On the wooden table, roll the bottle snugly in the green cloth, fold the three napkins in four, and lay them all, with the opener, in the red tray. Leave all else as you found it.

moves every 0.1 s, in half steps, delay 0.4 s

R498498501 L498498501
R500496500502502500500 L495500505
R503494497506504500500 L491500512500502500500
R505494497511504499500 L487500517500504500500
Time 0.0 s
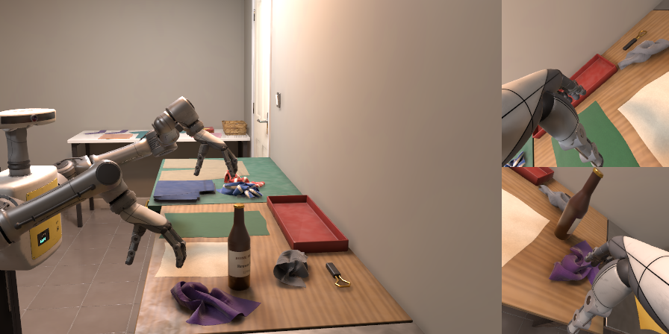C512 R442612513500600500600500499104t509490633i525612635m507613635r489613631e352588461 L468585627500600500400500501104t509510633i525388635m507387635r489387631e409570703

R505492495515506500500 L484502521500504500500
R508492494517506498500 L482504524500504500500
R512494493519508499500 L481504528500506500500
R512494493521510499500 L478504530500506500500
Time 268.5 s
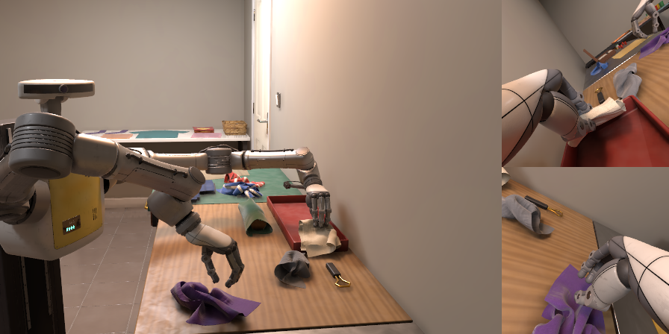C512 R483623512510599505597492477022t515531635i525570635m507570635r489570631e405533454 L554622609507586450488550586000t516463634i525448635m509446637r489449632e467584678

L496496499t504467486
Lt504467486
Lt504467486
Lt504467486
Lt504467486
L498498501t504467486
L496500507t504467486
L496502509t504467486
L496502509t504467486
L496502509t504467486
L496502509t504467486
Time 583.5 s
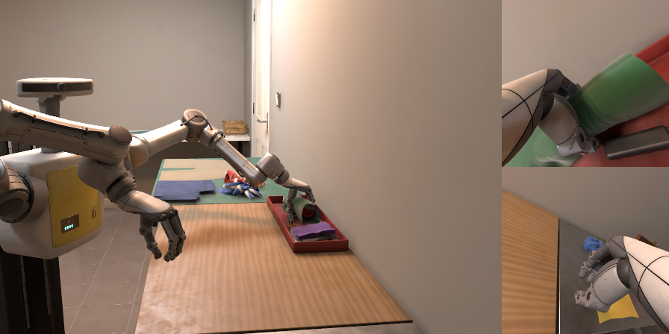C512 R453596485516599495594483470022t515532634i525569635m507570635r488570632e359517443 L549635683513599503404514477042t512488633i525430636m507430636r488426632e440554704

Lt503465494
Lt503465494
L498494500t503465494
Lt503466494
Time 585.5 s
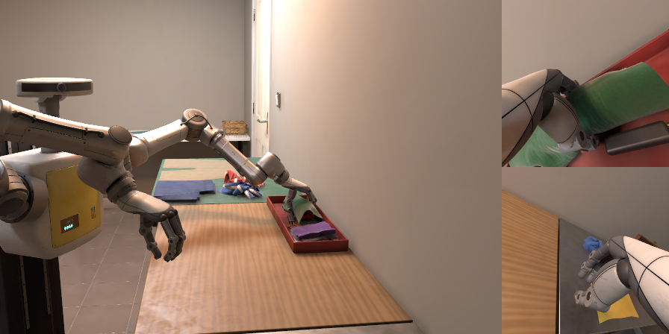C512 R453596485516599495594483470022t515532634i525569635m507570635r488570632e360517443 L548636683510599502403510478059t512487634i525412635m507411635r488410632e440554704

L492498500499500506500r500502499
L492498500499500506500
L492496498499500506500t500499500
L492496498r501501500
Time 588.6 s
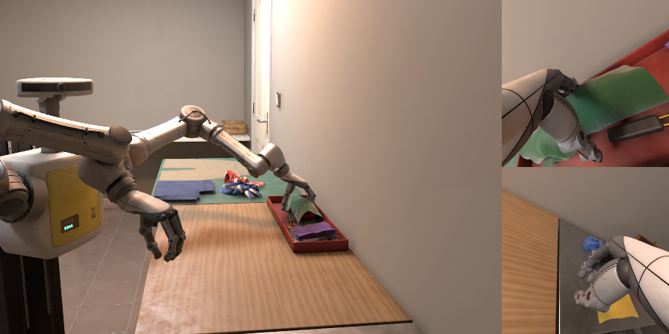C512 R453596485516599495594483470022t515532634i525569635m507570635r488570632e360517443 L544630683499600500403499477094t510504634i524394635m507394636r489393631e438550704

L495454497
L491452496500502500500e492484500
L489454495
L485454494500504500500
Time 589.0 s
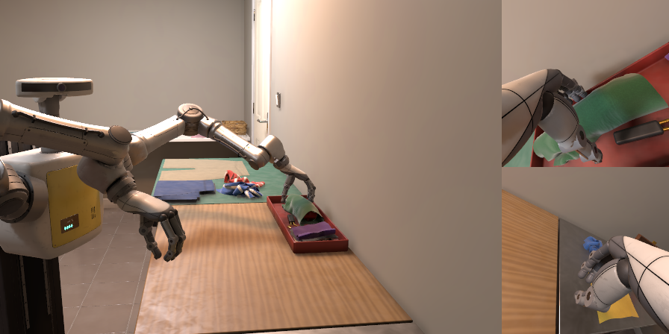C512 R453596485516599495594483470022t515532634i525569635m507570635r488570632e360517443 L544622683500600500403499477094t510504634i524394636m507394636r489393631e436548705

L483454494
L481458493500502500500
L482464491500504500500
L483472494
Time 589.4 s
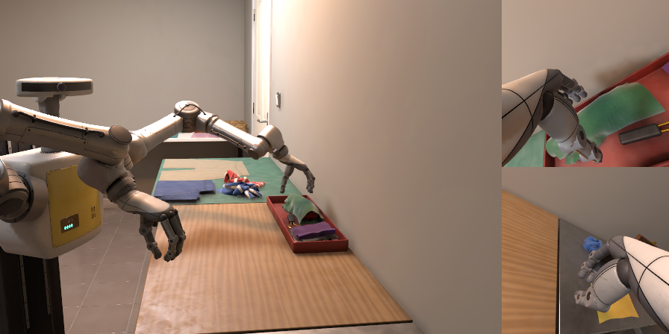C512 R453596485516599495594483470022t515532634i525569635m507570635r488570632e360516443 L543612682499600500402499479094t510504634i524394636m507394636r489393631e434545705

L487476495500502500500
L491486496
hold
hold
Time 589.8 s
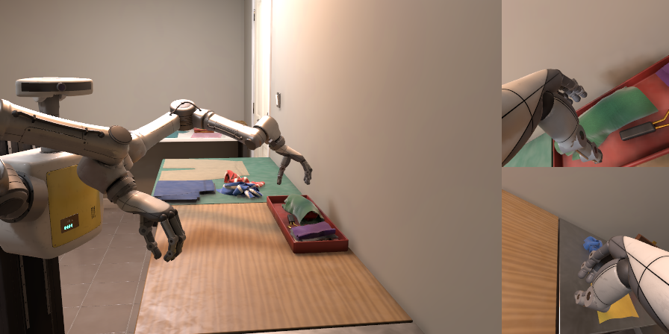C512 R453596485516599495594483470022t515532634i525569635m507570635r488570632e360516443 L539604681500600500402500481094t510504634i524394636m507394636r489393631e430544707

hold
hold
L486494505
L476494515500498500500
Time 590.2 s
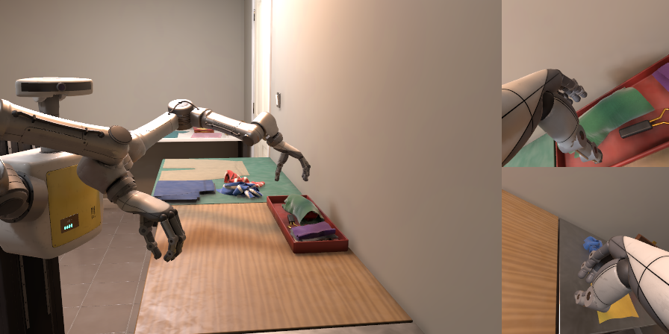C512 R453596485516599495594483470022t515532634i525569635m507570635r488570632e360516443 L537601680500600500402500482094t510504634i524394636m507394636r489393631e428544708

L466492522500496500500
L458492527500494500500
L453494532500494500500
L452496535500494500500
L454496536500494500500
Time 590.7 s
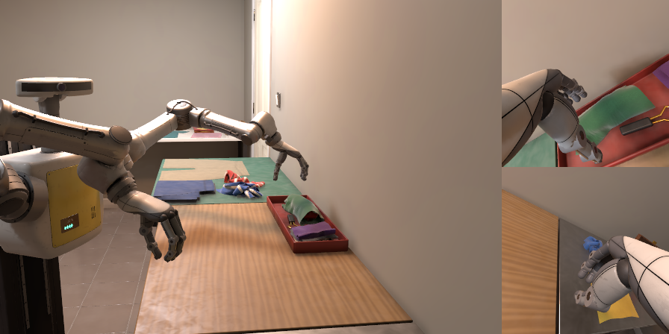C512 R453596485516599495594483470022t515532634i525569635m507570635r488570632e360516443 L535601682500600500402500482094t510504634i524394636m507394636r489393631e426544710

L458496537500494500500
L459498539500494500500
L459500541500494500500
L461502542500494500500e464518514
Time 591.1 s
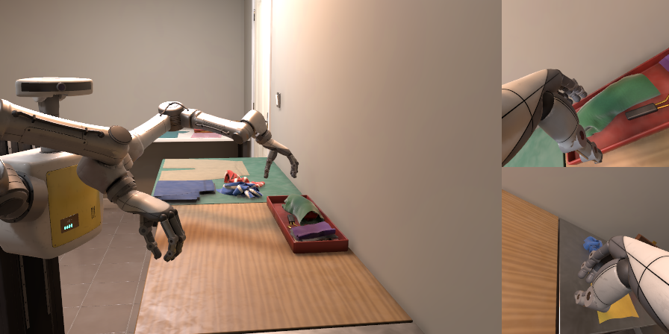C512 R453596485516599495594483470022t515532634i525569635m507570635r488570632e360516443 L526600689500600500403500477094t510504634i524394636m507394636r489393631e417546715

L463502542500494500500
L465504543500492500500
L464508545500492502500
L469508542500494502500
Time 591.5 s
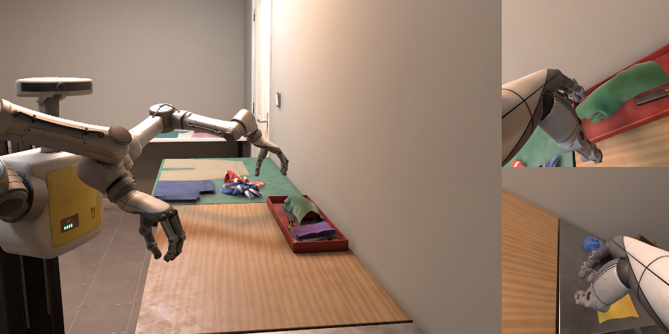C512 R453596485516599495594483470022t515532634i525569635m507570635r488570632e360516443 L517600698501600500404501473094t510504634i524394636m507394636r489393631e407549719

L474506537502494500500
L481506528
L484504521500496500500
L491500512
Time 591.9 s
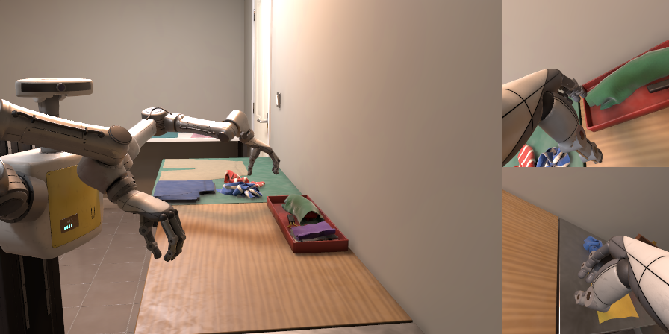C512 R453596485516599495594483470022t515532634i525569635m507570635r488570632e360517443 L510602708500600500405500468094t510504634i524394636m507394636r489393631e398553722

L495498503
hold
hold
hold
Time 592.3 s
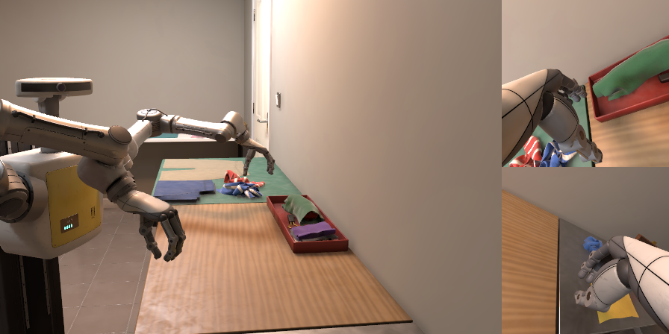C512 R453596485516599495594483470022t515532634i525569635m507570635r488570632e360517443 L506603715500600500407500464094t510504634i524394636m507394636r489393631e393554723

L504500483500502498500
L511504464500506498500
L518506451502508499500
L523508442500510498500
L525512434501512496500
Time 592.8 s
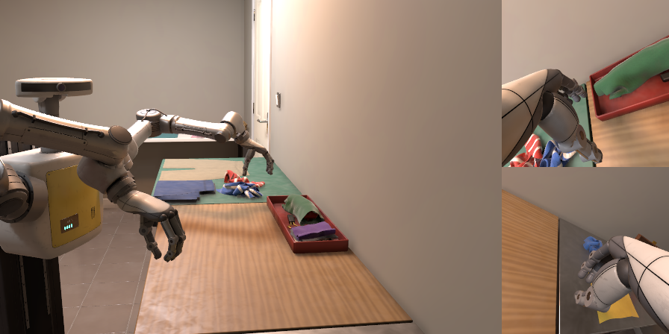C512 R453596485516599495594483470022t515532634i525569635m507570635r488570632e360517443 L505604716500600500407500464094t510504634i524394636m507394636r489393631e393554723

L526516430501512496500
L524518430501512496500
L525518432501512496500
L522520435501512496500
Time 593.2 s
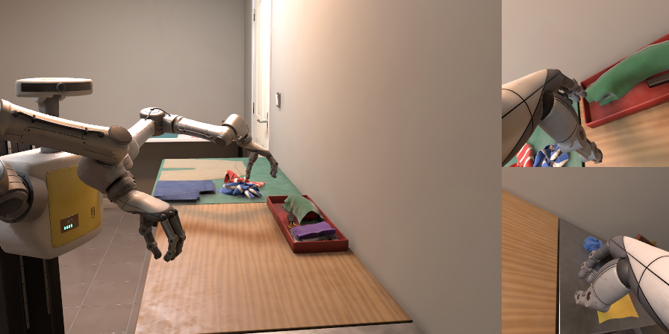C512 R453596485516599495594483470022t515532634i525569635m507570635r488570632e360517443 L510605706501600501405501469094t510504634i524394636m507394636r489393631e398552722

L521520441499514496500
L517522447499514496500
L516524451500512498500
L515524450499512498500
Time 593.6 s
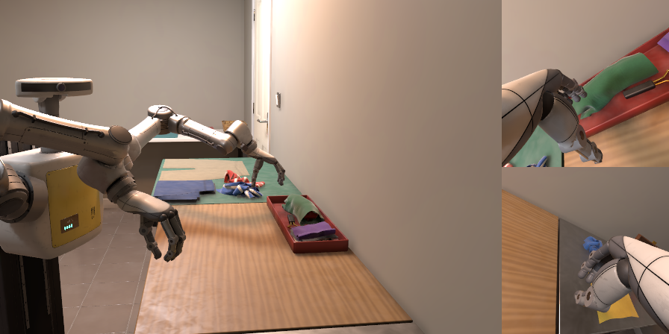C512 R453596485516599495594483470022t515532634i525569635m507570635r488570632e360517443 L516610691504600502403504478094t510504634i524394636m507394636r489393631e406550719

L514526454499514496500
L512526462501512496500
L510526469500510498500
L507526479499506498500
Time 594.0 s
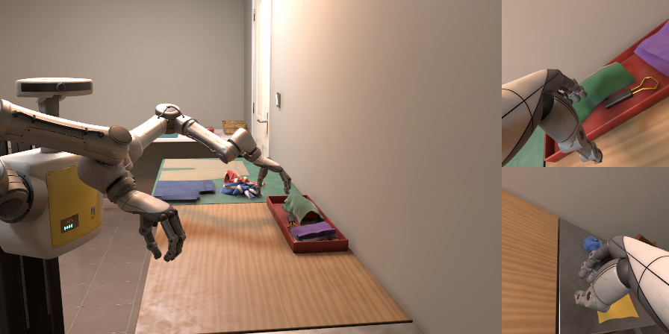C512 R453596485516599495594483470022t515532634i525569635m507570635r488570632e360517443 L520615679506600502401506488094t510504634i524394636m507394636r489393631e414549717

L505526487499504498500e521496489
L503526495500504500500
L503522497
L500524498
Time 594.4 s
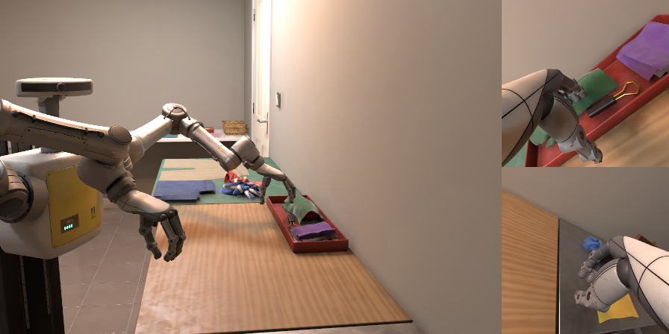C512 R453596485516599495594483470022t515532634i525569635m507570635r488570632e360517443 L523622670508600501400508497094t510504634i524394636m507394636r489393631e420549714

L500520498
L500516500
L500512500
L498508500
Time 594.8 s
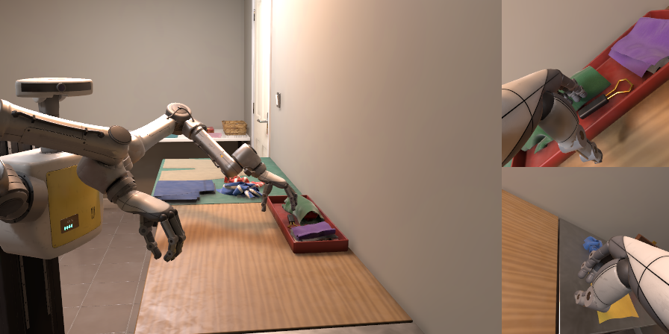C512 R453596485516599495594483470022t515532634i525569635m507570635r488570632e360517443 L525628668508600501400508499094t510504634i524394636m507394636r489393631e424549712

L498506500
L498504500
L498502500
hold
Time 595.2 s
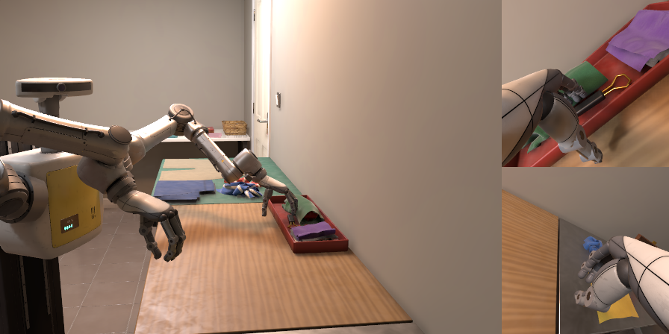C512 R453596485516599495594483470022t515532634i525569635m507570635r488570632e360517443 L525632668508600500400508499094t510504634i524394636m507394636r489393631e426549712

L498498500
hold
hold
hold
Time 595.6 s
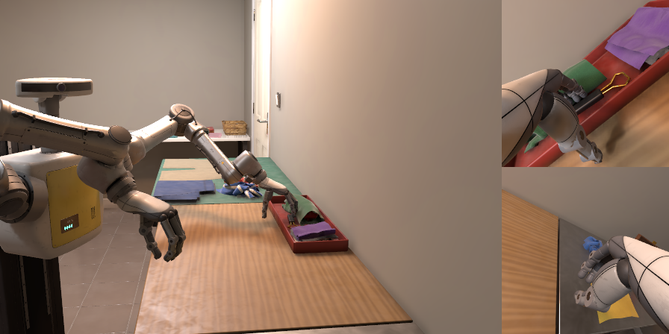C512 R453596485516599495594483470022t515532634i525569635m507570635r488570632e360517443 L525634668508600500400508499094t510504634i524394636m507394636r489393631e426550712

hold
L498498500
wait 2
L498500500500502500500
hold
L498500500
L496502499499500498500i501500500
L495502497
L493500496500496500500
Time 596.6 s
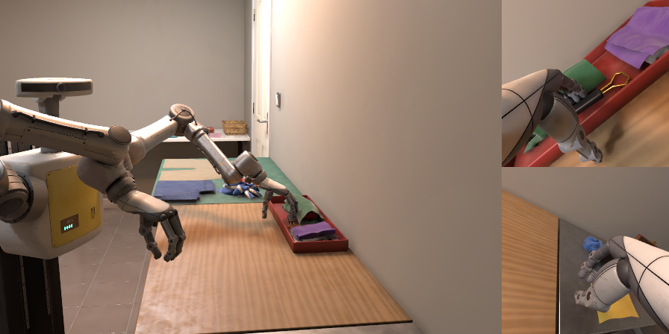C512 R453596485516599495594483470022t515532634i525569635m507570635r488570632e360517443 L525634668508600500400508500094t510504634i524394636m507394635r489393631e426550712

L489500493500492502500
L487500493500490502500
L485500492500490500500
L483500494500490500500m500502500
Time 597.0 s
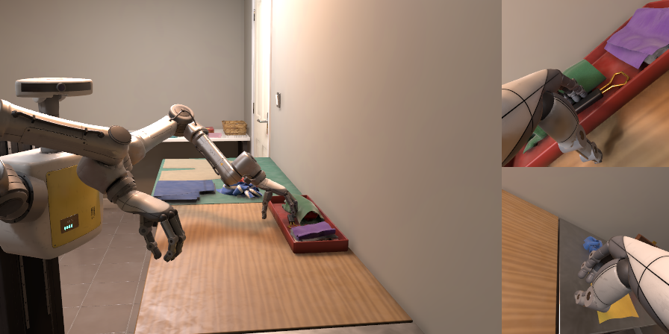C512 R453596485516599495594483470022t515532634i525569635m507570635r488570632e360517443 L525634668510600500400510500095t510504634i525394636m506393635r489393631e426550712

L485500494500492502500
L485500494500492502500m500502500
L487500495500492502500i499501499
L487500495500494502500m500503500
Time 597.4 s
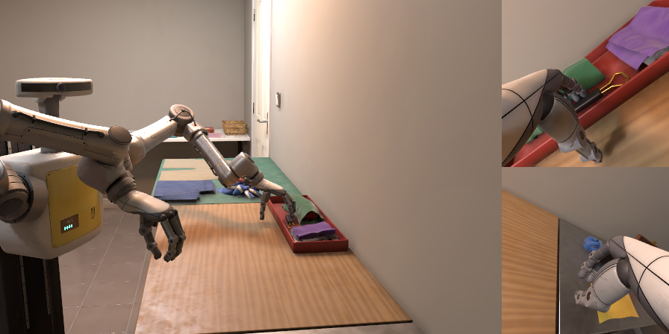C512 R453596485516599495594483470022t515532634i525569635m507570635r488570632e360517443 L523634667510599501401510492095t510504634i525393636m507392635r489393631e426550712

L489500495500496500500
L492500498
Li500500501m500503501
hold
